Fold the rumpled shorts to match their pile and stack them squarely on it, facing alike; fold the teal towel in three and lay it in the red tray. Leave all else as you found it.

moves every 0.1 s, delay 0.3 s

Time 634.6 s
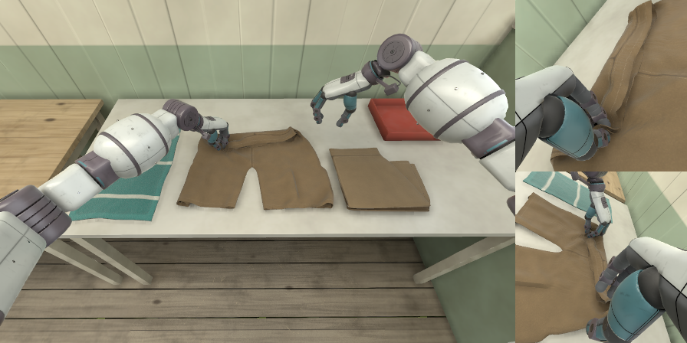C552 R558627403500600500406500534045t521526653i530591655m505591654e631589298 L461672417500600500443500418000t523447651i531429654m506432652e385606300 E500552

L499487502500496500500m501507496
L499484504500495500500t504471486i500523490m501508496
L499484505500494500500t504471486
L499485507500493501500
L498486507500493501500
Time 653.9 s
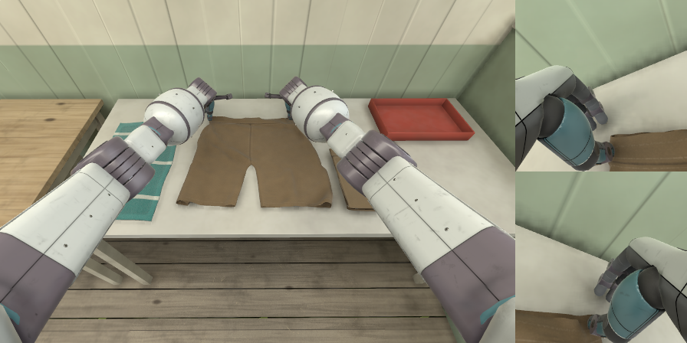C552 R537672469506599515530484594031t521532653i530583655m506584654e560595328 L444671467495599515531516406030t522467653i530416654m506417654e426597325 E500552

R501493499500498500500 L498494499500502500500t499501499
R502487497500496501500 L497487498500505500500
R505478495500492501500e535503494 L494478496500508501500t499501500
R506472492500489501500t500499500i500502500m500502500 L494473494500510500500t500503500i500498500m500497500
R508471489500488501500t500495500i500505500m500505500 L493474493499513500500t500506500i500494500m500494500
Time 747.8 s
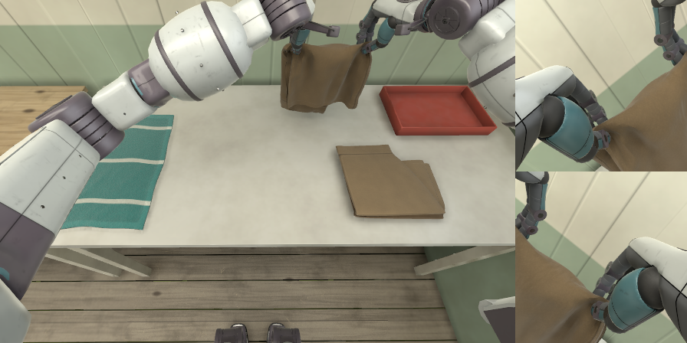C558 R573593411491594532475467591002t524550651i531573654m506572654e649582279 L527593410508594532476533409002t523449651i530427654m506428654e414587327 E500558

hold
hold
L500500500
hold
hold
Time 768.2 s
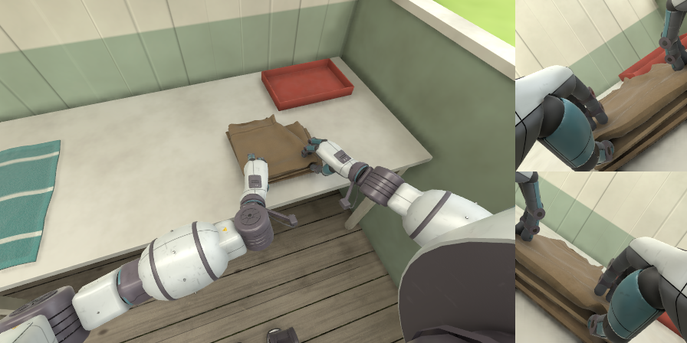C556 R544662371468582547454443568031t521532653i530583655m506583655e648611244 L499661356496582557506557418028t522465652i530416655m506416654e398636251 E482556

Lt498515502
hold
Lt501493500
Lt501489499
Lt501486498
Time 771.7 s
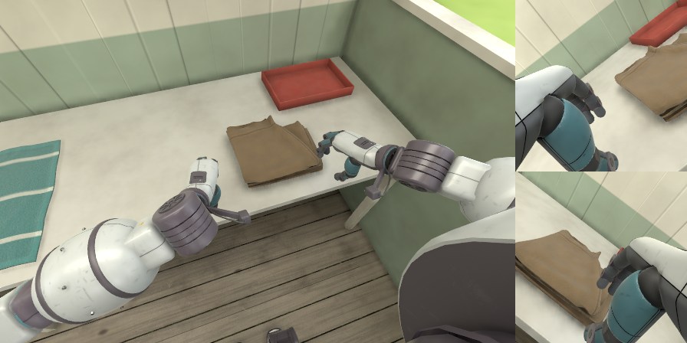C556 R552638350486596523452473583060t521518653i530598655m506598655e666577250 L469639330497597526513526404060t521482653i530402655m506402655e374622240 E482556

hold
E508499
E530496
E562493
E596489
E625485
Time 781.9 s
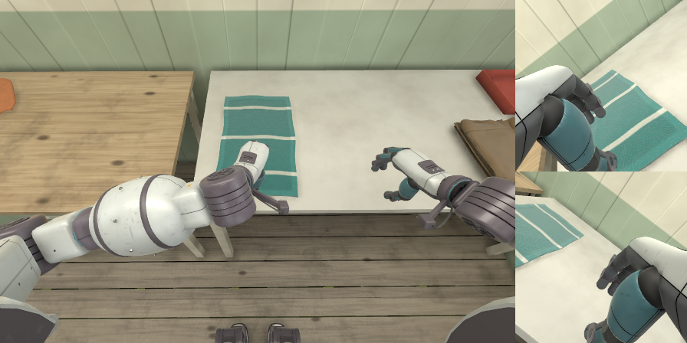C558 R583637329494597525480474594057t521520653i530597655m506597655e664577202 L499639336504597525483525405057t521480653i530403655m506403655e380621278 E500558

R471504505497501500500e475558511 L487503502497500500500
R468506505497501500500e471559515 L486505501497499500500
R464508507496501500500e469555524 L484508502496499501500
R461510509495501499500 L482510504496499501500
R460513509495501499500 L481512504495499500500
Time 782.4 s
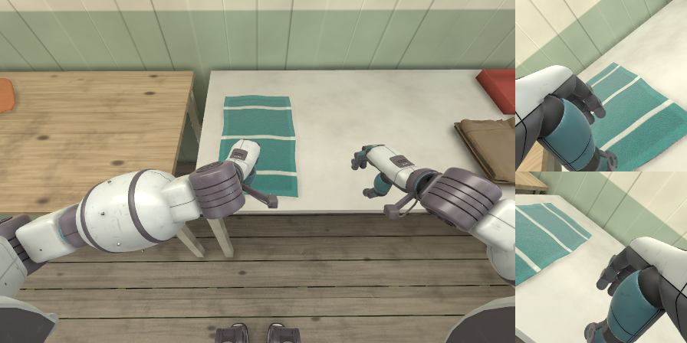C558 R569639332496598520481480596056t521520653i530596655m506597655e659592214 L493640337503598520484520403056t521480653i530404655m506403655e375617277 E500558

R461515508495501499500 L481514503495499500500
R463515507496501499500 L482514503495499501500
R465516507495501499500 L482516502495499501500
R467518507495501500500 L482517503495499500500
R468519507496501500500 L482518503496500500500e486490492
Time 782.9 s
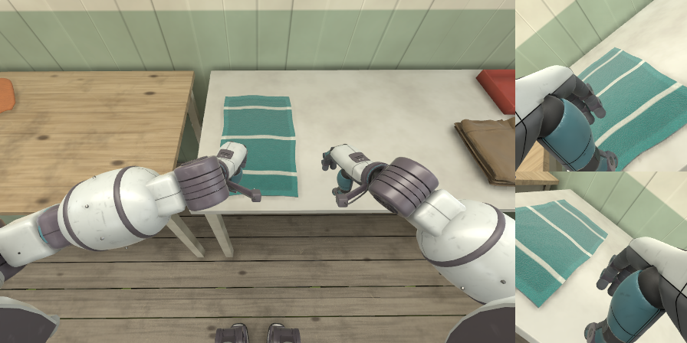C558 R550645335498599512483488598056t521520653i530596655m506596655e641618228 L484646338502599512485513402056t521480653i530404655m506403655e368613273 E500558

R470522506497501499500 L482520503497500501500e487491492
R472523505498501499500 L483522502e489493490
R477524504 L486524502499500500500
R482524503 L488525502
R487521502 L491521501
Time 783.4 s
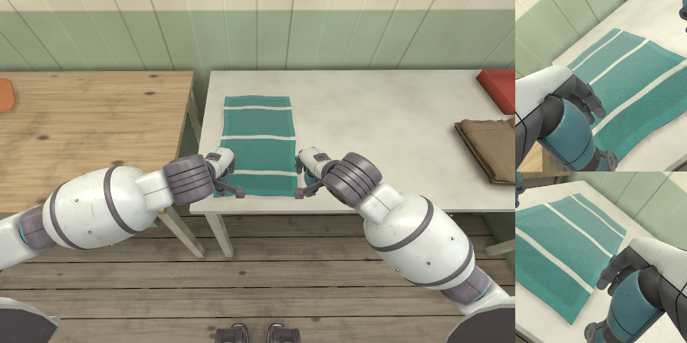C558 R533655338499600504485496599056t521520653i530596655m506596655e623633239 L475655338500600505486505401056t521480653i530404655m506403655e362609268 E500558

R492514502 L494513501
R496507501 L498506500
hold
hold
hold
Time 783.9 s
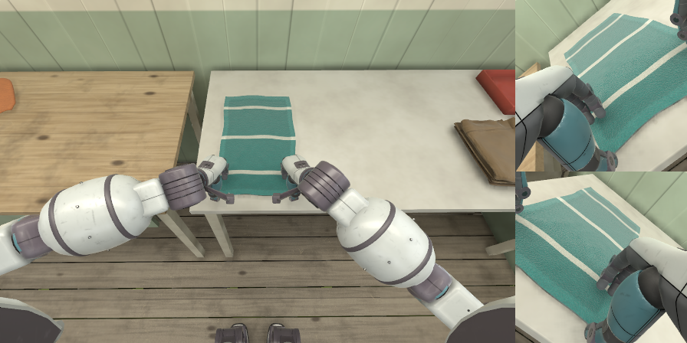C558 R524666340500600504485496599056t521520653i530596655m506596655e614639239 L469665340500600503486503401056t521480653i530404655m506403655e359608263 E500558

R501501498 L500501499
R502502497 L501502497
R503503496 L501503496500499500500
R503503496 L502503496
R503503496499500501500 L502504497
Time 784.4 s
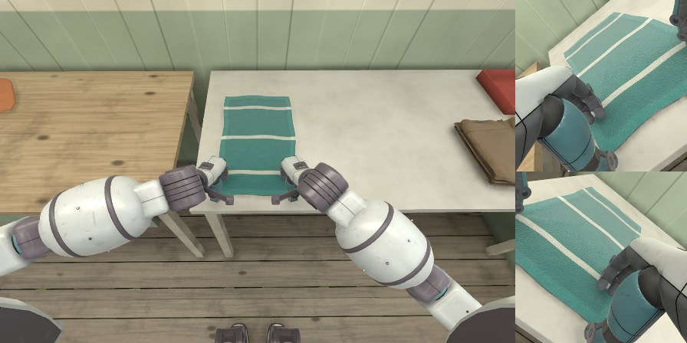C558 R524666339500600504485496599056t521520653i530596655m506596655e614639239 L469666339500600504486504401056t521480653i530404655m506403655e359608263 E500558

R502504498 L501504498
R501504499e503498500 L500504499
R499505500 L500505500
R500504500 L500505500
R500505500 L500505500
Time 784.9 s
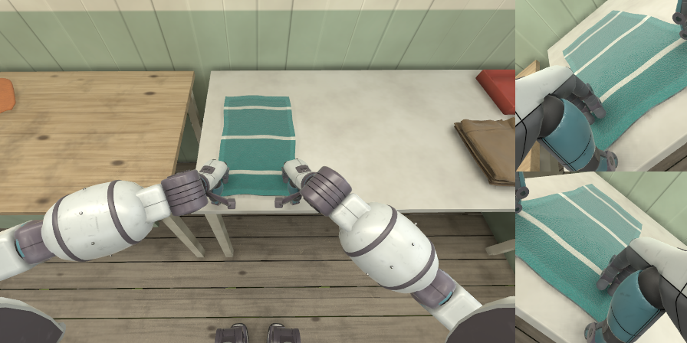C558 R525668338499600503485497599056t521520653i530596655m506596655e615639236 L470668338500600504487504401056t521480653i530404655m506403655e359610262 E500558

R500505500 L500505500
R500506500 L500506499
R500506500 L500506499
R500499500 L500500500
Lt501501500
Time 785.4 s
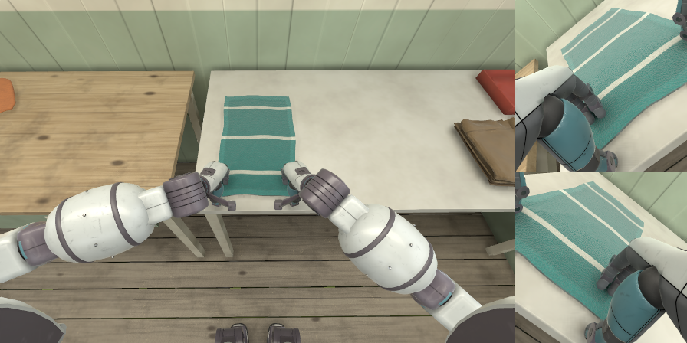C558 R525671338499600503486497599056t521520653i530596655m506596655e616638236 L470670338500600504487504401056t521480653i530404655m506403655e360611261 E500558

Rt500499500
hold
hold
hold
R500501500 L499501500
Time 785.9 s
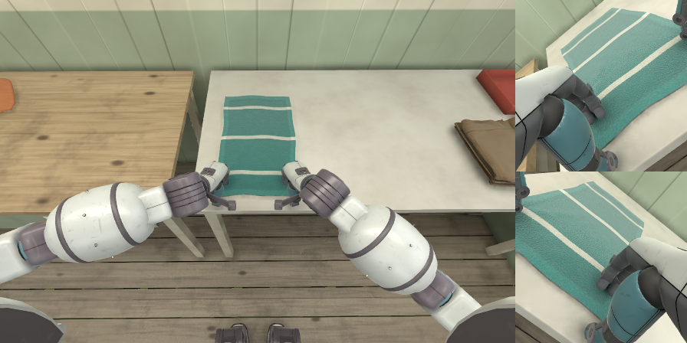C558 R525670337499600503485497599056t521520653i530596655m506596654e616639236 L470670338500600504487504401056t521480653i530404655m506404654e360611261 E500558

R500502500 L499502500
R500502500 L500502500
R500502500 L500503500t499500500
hold
R500503500 Li499500499
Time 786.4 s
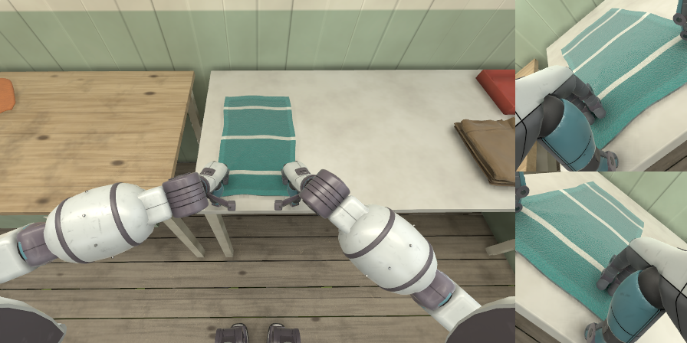C558 R525671338499600503485497599056t521519653i530596655m506596655e616639236 L470670338500600504487504401056t522481653i530404655m506404654e360611261 E500558

R499503501t500501500 L500502500t500499500i500501500
R499502502t500505500i500496500m500498500 L500502501t500495500i500504500m500502500
Rt501514498i500491499m500495499 L500502502t501486498i500509499m500505499
R500502503t502526495i500484497m500491498 L500502503t502474495i500517497m500509498
R500502503t502526495i500483497m500490498 L500502504t502474494i500517497m500510498
R500501503t502521495i500484497m500490499 L500501503t501478494i500516496m500510498
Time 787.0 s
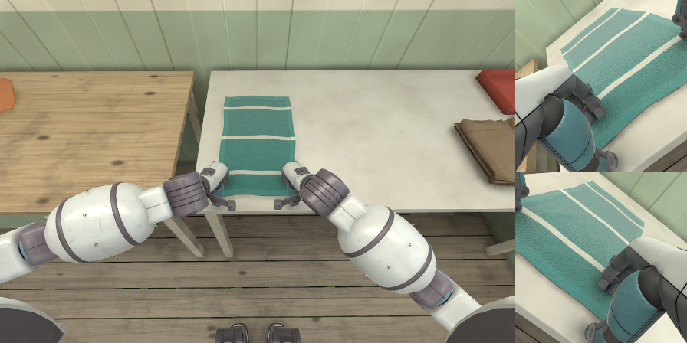C558 R525671338499600503485497599053t521521653i530594655m506595654e615639236 L470670338500600503487503401054t522479653i530406655m506404654e360611261 E500558

R500501503t501514496i500488497m500491499 L500501502t501486497i500512498m500509499
R500501502t500505499i500493499m500494500 L500501502t500496500i500506499
R499502502t499497503i500499501 L500501503t499502502i500502501m500503501
R499502502t499493504i500502502m500499502 L500502503t499505502i500501501m500502501
R500502503t499493503 L500502503t499506503i500499502
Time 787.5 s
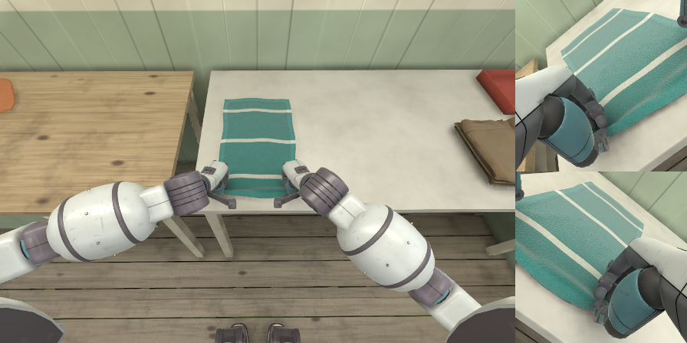C558 R525671339499600503485497599004t523553647i530573651m506580652e615639237 L470671339500600504487504401005t524448647i530426651m506419652e360611262 E500558

R500502503t499494502m500499501 L500502503t499507503m500500502
Ri500502501m500501501 L500503503
R500503503t499494502i500504502 L500503503i500497501m500500501
R500503503t499494502i500507502m500503502 L500502503t500498500i500499501m500501501
R500502503t500499501i500503501m500502501 L500502504
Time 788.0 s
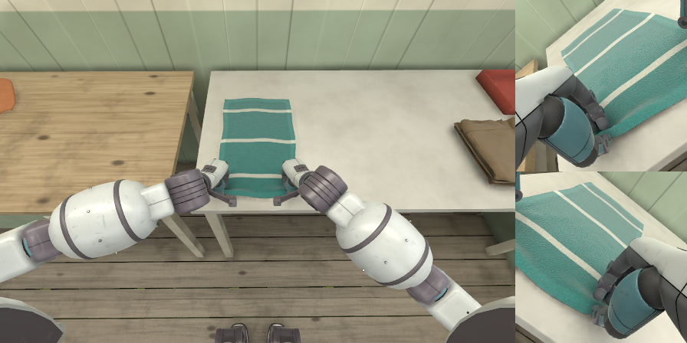C558 R525671341499600503485497599010t522545651i530573652m506576653e614639238 L470671341501600504487504401010t523455651i530428652m506423653e361611263 E500558

R500503503t501508498i500497499m500499500 L501502504t500492498i500503499m500502500
R500503503t502517495i500490497m500495499 L501502504t501485496i500507498m500504499
R500502503t503526489i499484494m500492497 Lt502477491i500513495m500507497
R499502503t503525489i499484494m500492497 L500502503t502477491m500507498
Ri500484494 L500502504t502474489i499517494m500507498
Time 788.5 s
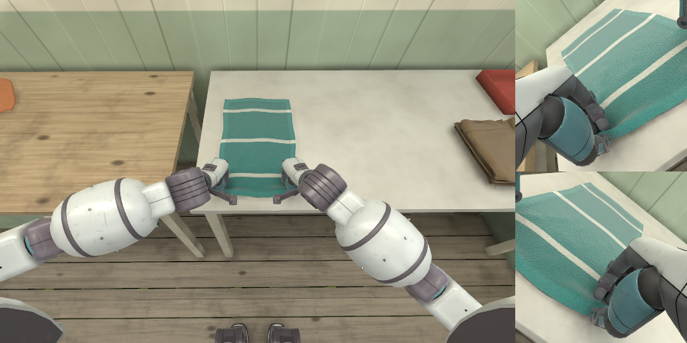C558 R525671342499600503485497599009t522546651i530574653m506576653e614639239 L470671342500600504487504401006t523454651i530430652m506426653e361611263 E500558

R500501503t503523490i500483494m500494498 Lt502473488i499518493
R500502503t503524490m501493498 L501502504t502473488i499519493m501505499
R500502503t503524489i499482493m501492498 L501502504t503471487i500520492m501505498
R500503503t503525489i500481493 Lm500505498
R500503502i500480492m500492497 L500502502i499520492m500505498
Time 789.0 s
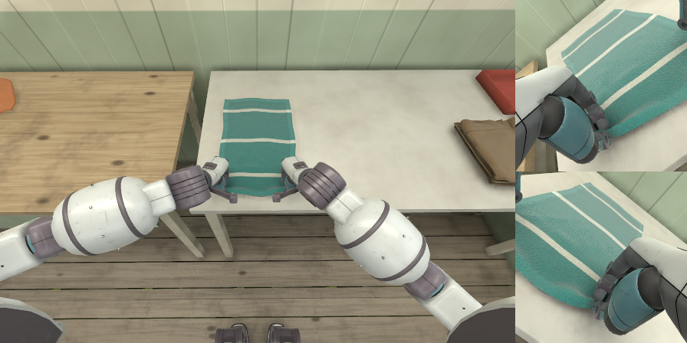C558 R524671343499600503485497599000t523552650i530572653m506572652e613639240 L470671343501600504487504401000t523451651i529430653m506433651e361612264 E500558

R500502501t503526488m500492497 Lt502470487i498521492m500506498
Rt502527488i499480492m500491497
Lt503469486i501522491
R500503500 Lt503468486m500505498
Rt503528487i498479492m501491496
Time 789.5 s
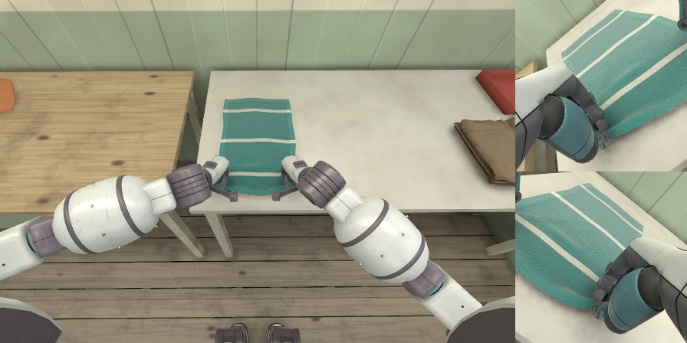C558 R524671344499600503485496599000t523552651i531571653m506571653e613640240 L470671344501600504487504401000t523452652i528430654m506435651e362612264 E500558

Lm501505498
Rt503529487i498479491m500490496 Li494522491m501506498
hold
Rt503530486 Lt504469485i497523490
Ri499478491 Lt506468485i503525489
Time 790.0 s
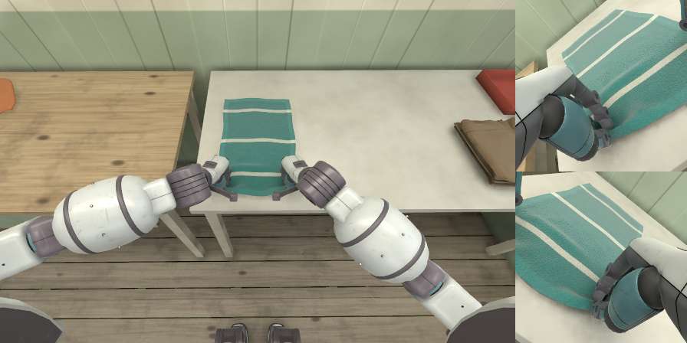C558 R524671344499600504485496599000t523551651i531570654m507570653e613640240 L470671344500600504487504401000t524450652i534431654m506436651e362612264 E500558

hold
Lm500506497
Rt503531485m501490495 Li493521490
Li492520491m500507497
Li491518492m501507497
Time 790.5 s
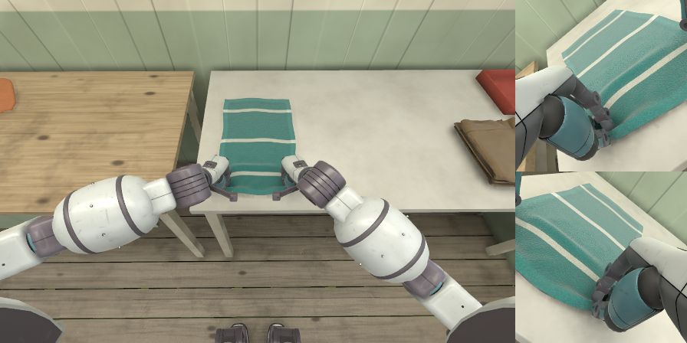C558 R524671344499600504485496599000t523551652i531570654m505569653e613640240 L470671344500600504487504401000t523449652i536434654m506436652e362612264 E500558

Li490516493
Lt504469486i491517492
Li495520491
Li497522490m501508496
Lt509469486i501524489
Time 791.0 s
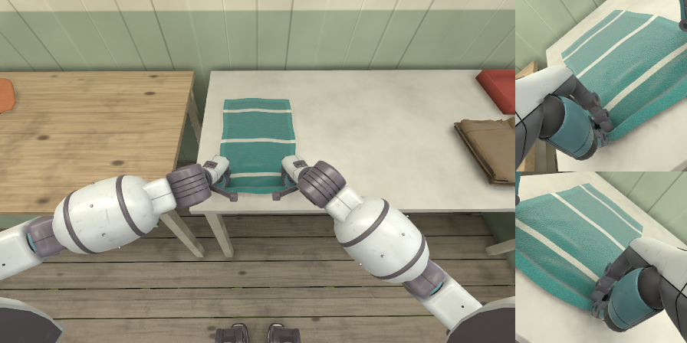C558 R524671344499600504486496599000t524551652i532570654m505569653e613640240 L470671344501600504487504401000t520448651i534435654m506436652e362612264 E500558

Lm501510496
R500501500499500499500 L500501501499500500500m501511495
R500497501 L500497501498500500500
R500492503498500499500 L500492503498500500500m501512494
R500486505497500499500 L500485506497500501500
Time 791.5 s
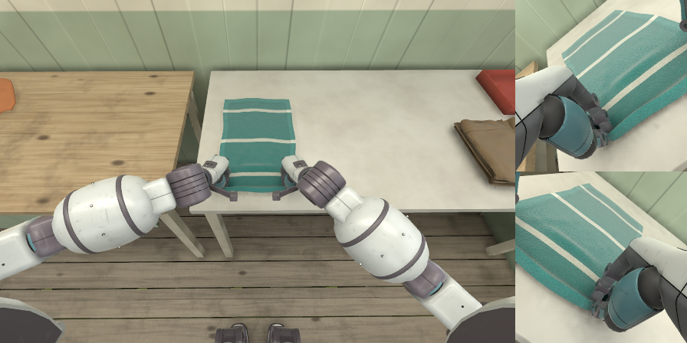C558 R524671344499600504486496599000t524551652i532569654m505569653e613640240 L470670344501600504487504401000t519448652i533435654m506432654e362612264 E500558

R500481507497500499500 L501482507496501501500
R500480508496500499500 L501480509496501501500
R500481510496500499500 L500481510496500500500
R500482512496500499500 L500481512497500500500
R500483515496500500500 L500484514496500500500
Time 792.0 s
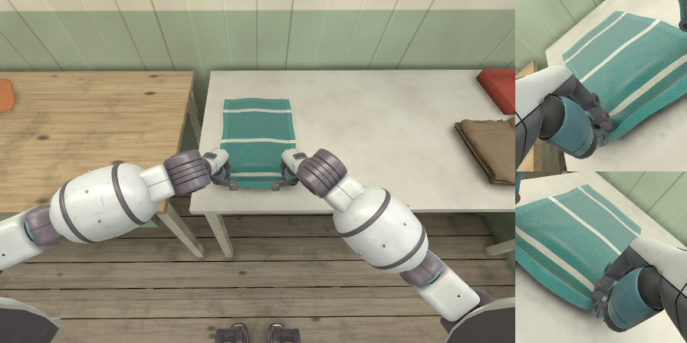C558 R524664346501600500486500599000t524551652i532569654m505569653e612639245 L470664346500600499487499401000t519447652i534435654m505432654e362610268 E500558

R500484517496500500500 L501484517496500501500e505492519
R500485519497500499500m501490496 L500486520497500501500e506492519
R500487520497500499500 L500487521497500501500e506494518
R500490520497500500500 L500490520497500500500e507496516
R500491521497500500500i497478490 L500490521497500500500
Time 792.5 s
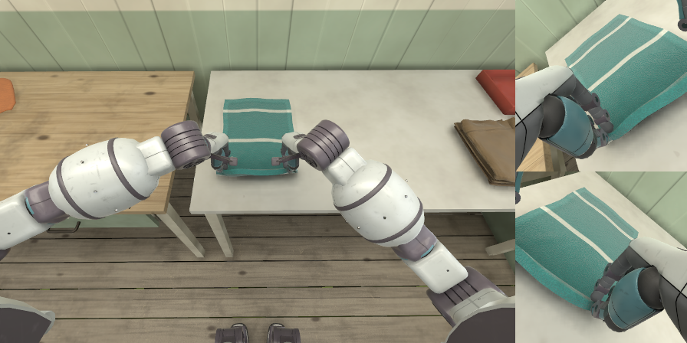C558 R524655353501600493486507599000t524551652i532569654m505568653e608638257 L471655353499600493487493401000t519447652i534435654m505433654e364607276 E500558

R500491522497500500500t502531485 L500491522497500500500
R501492523497500499500 L501493522497500501500
R501494523497500499500 L500495523497500501500
R500495523498500500500 L500495524498500500500
R500497523498500500500 L500497523498500500500
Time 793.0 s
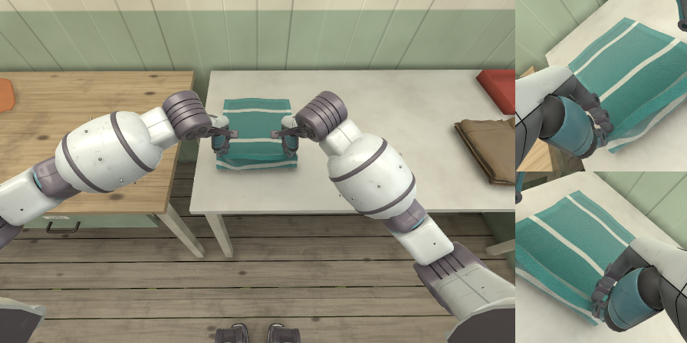C558 R524650363502599488486513598000t523551652i531570654m506567653e604636269 L471649364499599487487487402000t519447652i534435654m505433654e368604284 E500558

R501499523497500499500 L500500523497500500500
R501501523497500499500 L500502523497500501500
R500503524497500500500e494491518 L500503524497500501500e511495515
R501504523498500500500 L500503524498500500500
R501503523498500500500 L500503523498500500500
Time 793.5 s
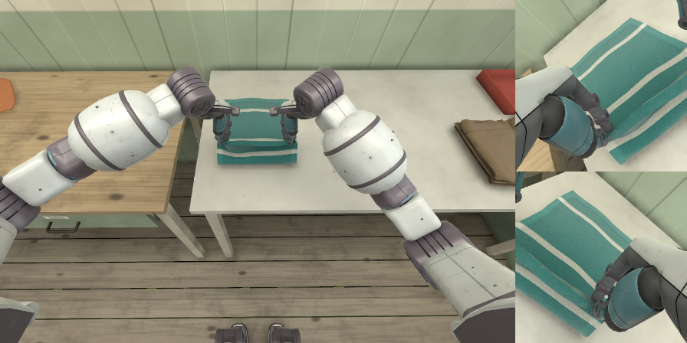C558 R524648375503598482486518597000t523551652i530570654m506567653e599633280 L471648375498598482487482403000t519447652i534435654m505433654e373603292 E500558

R501505522497500500500 L500506521497500501500
R500506522497500499500 L500506522497500501500
R501509522498500499500 L500509522497500500500
R501513521498500499500 L500512522497500500500
R501514519497500500500 L500515519497500501500
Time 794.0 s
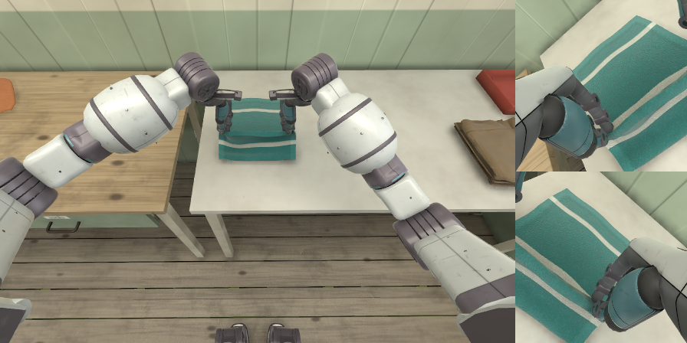C558 R524650387504597477486524596000t523551652i530570654m506567653e594629289 L471650387497597477487476404000t519447652i534435654m505433654e380601299 E500558

R500515516497500500500 L500516516497500501500
R500517514497501499500 L500518513497500500500
R500519511497500499500 L500519511497500500500
R500519509497500500500 L500519509498500501500
R501519506497500500500 L499518507498500501500
